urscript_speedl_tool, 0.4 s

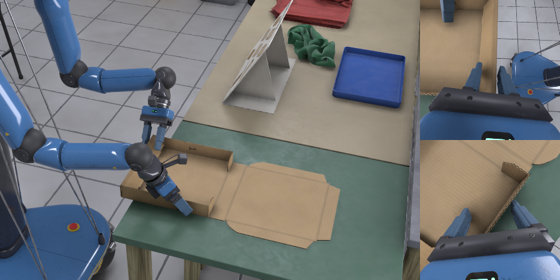R -56 1195 1286, 47 86 18, 46 -7 -88, 89. L -156 1178 1522, -16 72 -67, -92 14 37, 36. Base. Camera 1999, 2 60 80, 100 -3 0

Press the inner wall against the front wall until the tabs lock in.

speedl(in_tool([0.000, 0.000, 0.000, 0.00, 0.00, 0.00]), a=5) # right
rq_move(12) # right
speedl(in_tool([0.002, -0.007, 0.026, -0.16, 0.08, -0.43]), a=5) # left
rq_move(254) # left
set_base([-0.001, 0.000, 0.002])
